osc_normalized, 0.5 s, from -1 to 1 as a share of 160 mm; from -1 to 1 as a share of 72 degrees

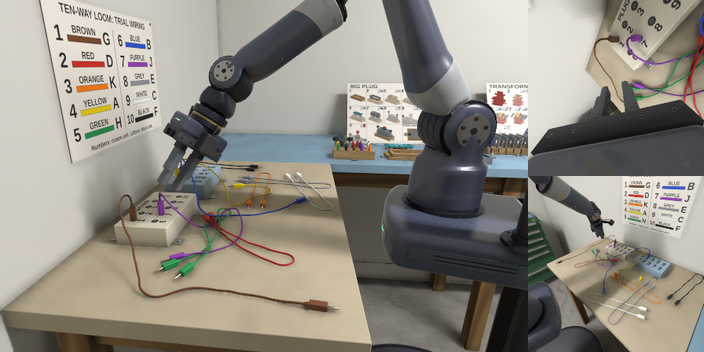R 563 282 143, 39 44 -81, -29 -78 -56, 24. Base. Camera 193 771 349, 33 -89 -32, -94 -35 -1

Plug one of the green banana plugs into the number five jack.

[-0.221, 0.072, -0.101, 0.250, 0.353, -0.266, 0.57, 0.000, 0.000, 0.000]
